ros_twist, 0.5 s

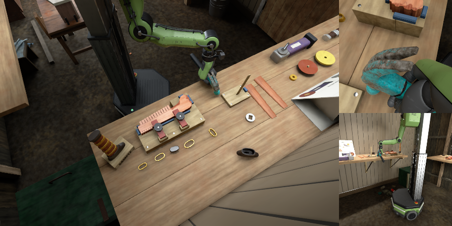R 465 -344 861, 67 -8 -74, -72 -33 -61, 0, tips 15 58 115, 22 52 122, 5 41 121, -12 48 118. Base. Camera 223 -876 1623, 1 43 -90, 100 -3 -1

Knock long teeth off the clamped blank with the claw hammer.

twist: {linear: {x: -0.007, y: -0.002, z: -0.017}, angular: {x: 0.01, y: 0.07, z: -0.01}}
gripper: {position: 0.000}
thumb: {thumb_x: -0.021, thumb_y: -0.042, thumb_z: 0.026}
index: {index_x: 0.005, index_y: 0.036, index_z: 0.016}
middle: {middle_x: -0.003, middle_y: 0.021, middle_z: 0.010}
ring: {ring_x: -0.001, ring_y: 0.009, ring_z: 0.003}
cmd_vel: {linear: {x: 0.000, y: 0.000}, angular: {z: 0.000}}
